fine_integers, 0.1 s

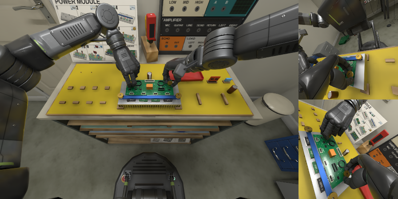R 482 -94 77, -1 1 -100, 83 56 0, 16, tips 14 31 124, 24 62 126, 6 63 125, -10 43 56, -22 42 51. L 484 91 75, -1 -2 -100, 83 56 -2, 17, tips 15 -31 124, 24 -63 125, 6 -62 125, -10 -42 56, -22 -42 51. Base. Head 0 45. Camera 182 0 409, 53 0 -85, 0 -100 0
48191,-9372,7677,-14604,-27691,-21,1617,1423,3129,12449,2373,6220,12569,559,6272,12522,-991,4312,5566,-2180,4208,5068,48425,9119,7515,-14646,-27769,300,1680,1478,-3093,12428,2367,-6347,12497,572,-6200,12500,-1034,-4213,5599,-2183,-4167,5114,0,0,0,2,7854

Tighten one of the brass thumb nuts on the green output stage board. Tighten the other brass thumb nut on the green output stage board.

48109,-9312,7643,-17604,-26027,14,132,1784,4317,12130,2321,5588,12410,568,5784,12347,-1006,4256,5588,-2123,4168,5093,48430,9137,7532,-17607,-26012,124,183,1584,-4237,12113,2314,-5801,12309,583,-5774,12313,-1010,-4203,5600,-2127,-4120,5196,-2,4,0,-5,7851
